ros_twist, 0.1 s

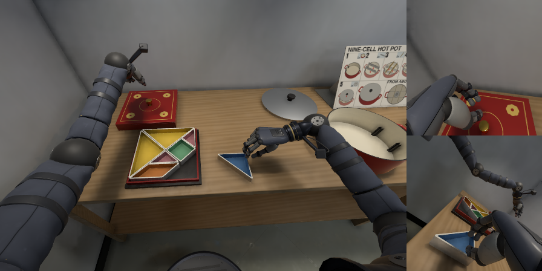R 456 -219 72, 2 46 -89, 5 88 46, 16, tips 15 31 124, 24 62 125, 6 62 125, -10 40 66, -21 39 59. L 834 191 174, 35 -29 -89, -83 -53 -16, 14, tips 15 -32 124, 24 -61 126, 6 -61 126, -10 -41 66, -21 -39 60. Base. Camera 129 -9 559, 67 -7 -74, -11 -99 0

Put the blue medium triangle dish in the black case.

right_twist: {linear: {x: 0.001, y: -0.001, z: -0.081}, angular: {x: 0.00, y: 0.00, z: 0.00}}
right_gripper: {position: 0.016}
right_thumb: {thumb_x: 0.000, thumb_y: 0.000, thumb_z: 0.000}
right_index: {index_x: 0.000, index_y: 0.000, index_z: 0.000}
right_middle: {middle_x: 0.000, middle_y: 0.000, middle_z: 0.000}
right_ring: {ring_x: 0.000, ring_y: 0.000, ring_z: 0.000}
right_little: {little_x: 0.000, little_y: 0.000, little_z: 0.000}
left_twist: {linear: {x: 0.000, y: 0.000, z: 0.000}, angular: {x: 0.00, y: 0.00, z: 0.00}}
left_gripper: {position: 0.014}
left_thumb: {thumb_x: 0.000, thumb_y: 0.000, thumb_z: 0.000}
left_index: {index_x: 0.000, index_y: 0.000, index_z: 0.000}
left_middle: {middle_x: 0.000, middle_y: 0.000, middle_z: 0.000}
left_ring: {ring_x: 0.000, ring_y: 0.000, ring_z: 0.000}
left_little: {little_x: 0.000, little_y: 0.000, little_z: 0.000}
cmd_vel: {linear: {x: 0.000, y: 0.000}, angular: {z: 0.00}}
